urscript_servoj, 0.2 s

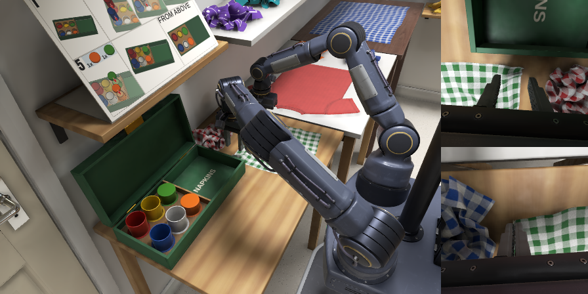R joints -9 39 -19 79 -10 62 -92, 545 -269 22, 0 0 -100, -100 -2 0, 2. L joints -16 55 28 62 -40 81 -47, 543 -31 69, 1 0 -100, 100 -6 1, 42. Torso joints 331. Base. Camera 93 744 802, 42 -65 -64, -87 -49 -8
servoj([-0.1605, 0.6727, -0.3299, 1.3793, -0.1702, 1.0888, -1.6080]) # right
rq_move(250) # right
servoj([-0.2804, 0.9685, 0.4884, 1.0878, -0.6954, 1.4218, -0.8189]) # left
rq_move(158) # left
set_torso([0.331])
set_base([0.000, 0.000, 0.0000])

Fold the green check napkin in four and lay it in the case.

rq_move(244) # right
servoj([-0.2788, 0.9975, 0.4703, 1.1039, -0.7010, 1.3763, -0.7754]) # left
